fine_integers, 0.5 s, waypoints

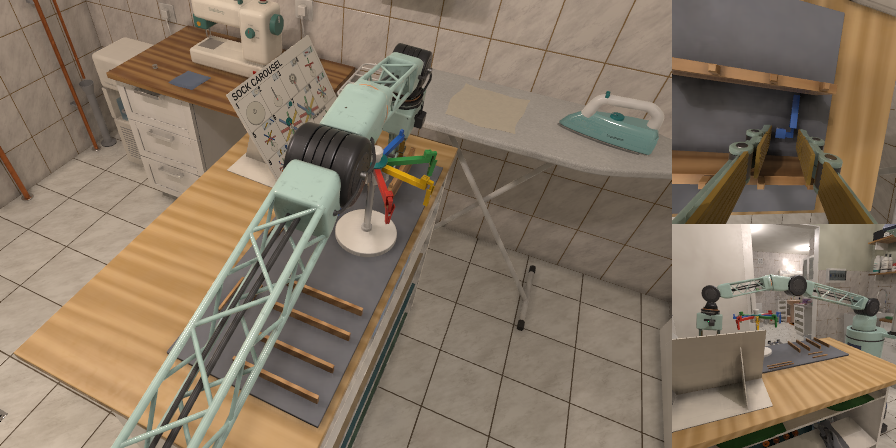R 1177 -177 881, 18 2 -98, 97 -19 17, 42. Base. Camera 70 -247 1726, 68 15 -72, 24 -97 3
117666,-17668,88141,23408,19268,2269,4184,0,0,0

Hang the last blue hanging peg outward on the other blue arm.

117692,-17681,88088,23408,19268,2269,12,6,-9,1
